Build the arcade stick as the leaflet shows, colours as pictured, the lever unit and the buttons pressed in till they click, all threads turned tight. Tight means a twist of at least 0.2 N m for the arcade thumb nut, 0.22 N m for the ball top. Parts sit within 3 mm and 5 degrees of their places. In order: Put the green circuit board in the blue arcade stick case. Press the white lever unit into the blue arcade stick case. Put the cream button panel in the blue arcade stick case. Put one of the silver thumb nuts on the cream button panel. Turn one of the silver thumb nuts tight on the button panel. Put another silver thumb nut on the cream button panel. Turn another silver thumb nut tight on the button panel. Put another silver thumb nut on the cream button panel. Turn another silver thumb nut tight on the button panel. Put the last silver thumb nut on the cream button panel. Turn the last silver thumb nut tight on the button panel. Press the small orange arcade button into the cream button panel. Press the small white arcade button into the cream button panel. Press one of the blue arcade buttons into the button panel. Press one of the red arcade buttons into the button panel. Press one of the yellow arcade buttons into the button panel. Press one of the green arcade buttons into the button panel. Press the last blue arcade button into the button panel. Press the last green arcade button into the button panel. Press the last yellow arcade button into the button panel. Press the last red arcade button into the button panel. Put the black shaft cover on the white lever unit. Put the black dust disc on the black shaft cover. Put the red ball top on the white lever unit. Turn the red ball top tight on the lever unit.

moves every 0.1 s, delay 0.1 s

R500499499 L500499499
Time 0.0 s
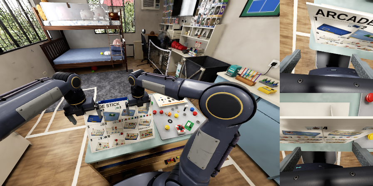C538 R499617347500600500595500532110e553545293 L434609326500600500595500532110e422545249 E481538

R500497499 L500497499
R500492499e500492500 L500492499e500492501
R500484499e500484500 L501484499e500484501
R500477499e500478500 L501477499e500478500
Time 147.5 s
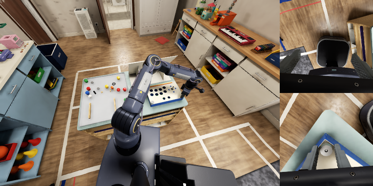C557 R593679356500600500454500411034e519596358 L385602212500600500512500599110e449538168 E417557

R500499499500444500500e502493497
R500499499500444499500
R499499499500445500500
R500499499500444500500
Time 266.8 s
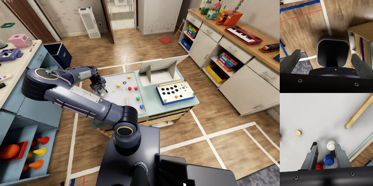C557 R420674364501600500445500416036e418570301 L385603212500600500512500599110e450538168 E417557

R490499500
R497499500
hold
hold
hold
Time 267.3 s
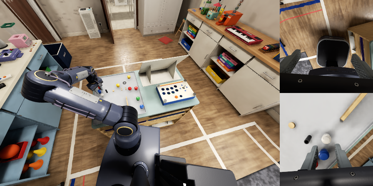C557 R415674365500600500446500416036e417572300 L385602212500600500512500599110e450538168 E417557

hold
R502500500
hold
hold
R501499500
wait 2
R501504499
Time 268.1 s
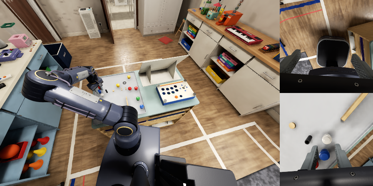C557 R416674365500600500446500416036e417572300 L385602212500600500512500599110e450538168 E417557

R501511498
R501519498
R501524499
R501522499501500500500
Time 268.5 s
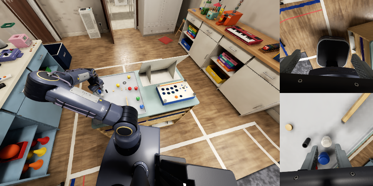C557 R416680365500600500446500416036e416574302 L385602212500600500512500599110e450538168 E417557

R501515499501500500464
R501507499
R501503500
hold
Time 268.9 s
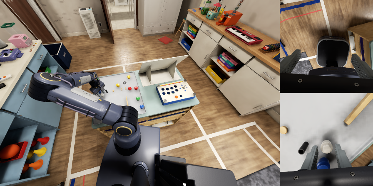C557 R416686364500600500446501416036e414577304 L385602212500600500512500599110e450538168 E417557

hold
hold
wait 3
R501493499
R503486499e502494495
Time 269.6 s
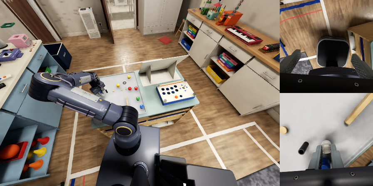C557 R416686365500600500446501416017e414578304 L385602212500600500512500599110e450538168 E417557

R512481499e505488496
R523481498e509484499
R539486498e514481506
R550491497e517482512
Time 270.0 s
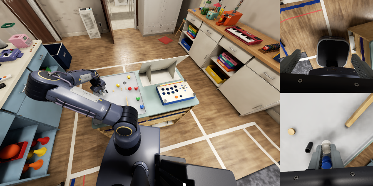C557 R421680364500600501446501416017e417573303 L385603212500600500512500599110e450538168 E417557

R556494497e519483516
R556494497e519484518
R557494497e521485520
R557494497e523486521
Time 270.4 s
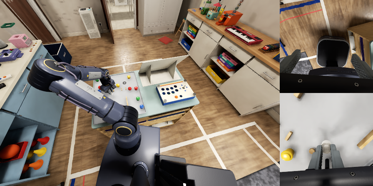C557 R442677363500600500446500416017e424565309 L385603212500600500512500599110e450538168 E417557

R557494497e525488522
R557493497e527488523
R556494497e528490524
R556494497e529492524
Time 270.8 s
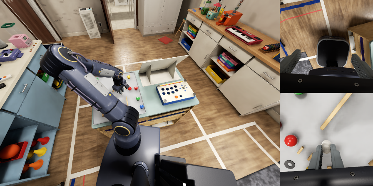C557 R465675362500600500446500416017e435559318 L385603212500600500512500599110e450538168 E417557

R557494497e531494523
R558494497e532495523
R558494497e532498523
R557493497
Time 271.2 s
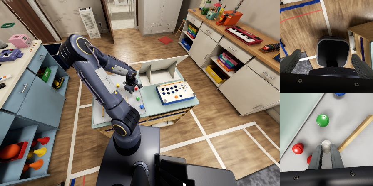C557 R489673361500600500446500416017e448556328 L385603212500600500512500599110e449538168 E417557

R555494497
R556494497
R558494497
R557494497
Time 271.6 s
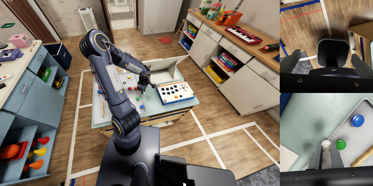C557 R512670360500600500446500416017e462556337 L385603212500600500512500599110e449538168 E417557

R557494497
R557493496e530518523
R557493496
R556494497
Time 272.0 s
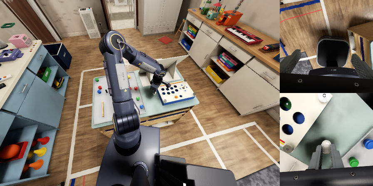C557 R535668359500600500446500416017e475562346 L385603212500600500512500599110e449538168 E417557

R557494497
R557494497
R558494496
R558494496
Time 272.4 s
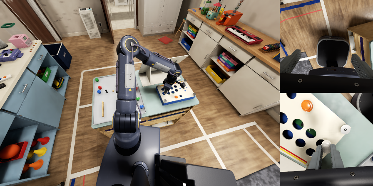C557 R558666358500600500446500416017e490570354 L385603212500600500512500599110e449538168 E417557

R556493497
R554494497e543525503
R545500497
R534507497
